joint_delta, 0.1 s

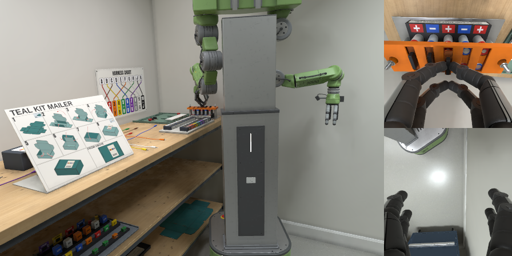R joints 98 -47 71 74 138 122 67, 40 -479 37, 0 0 -100, 89 -46 0, 126, tips 18 -74 147, 18 74 147, -18 74 147, -18 -74 147. L joints 14 -32 57 89 51 -118 -80, 462 241 107, 33 -12 -94, 33 94 0, 1, tips 18 8 147, 18 -9 147, -18 -4 146, -18 7 146. Torso joints 808. Base. Camera -1508 200 370, 97 6 -22, 5 -100 -5

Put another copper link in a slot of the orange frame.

L502499493504496512491499t500489495i500517492m500515492r500487493 B500500500
